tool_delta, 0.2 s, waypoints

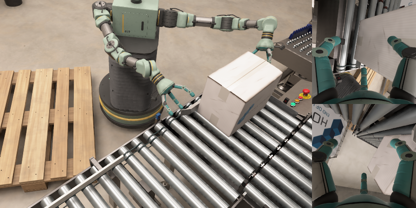R 204 930 877, 69 34 -64, 68 -2 73, 134, tips 0 -75 146, 65 37 146, -65 37 146. L 680 916 1206, -12 71 -69, 11 -69 -72, 121, tips 0 69 147, 59 -34 147, -59 -34 147. Camera 1788, 6 73 68, 100 -9 0

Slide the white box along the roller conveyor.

R498502499501500500499t500500500i499500500m501500500 L490511512500499501501t500500500i500500500m500500500
